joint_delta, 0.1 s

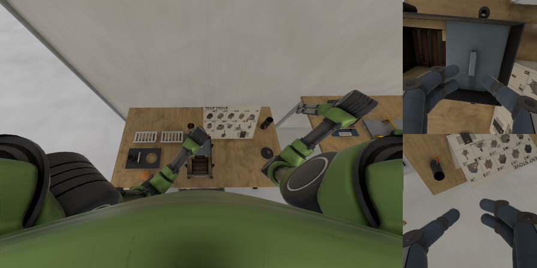R joints 46 17 118 0 -104 -117, 481 -521 487, 51 30 -81, 5 93 37, 27, tips 0 -23 145, 12 22 147, -12 22 146. L joints -38 -7 107 -22 -73 -140, 395 11 248, -9 0 -100, 100 0 -9, 29, tips 0 24 146, 12 -23 147, -12 -23 147. Torso joints 738. Base. Head 0 66. Camera 93 -2 1070, 41 0 -91, 0 -100 0

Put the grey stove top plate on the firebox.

R500500501500500500499t500500500i500500500m500500500 L524482522495501501518t500512500i500488500m500488500 B500500500
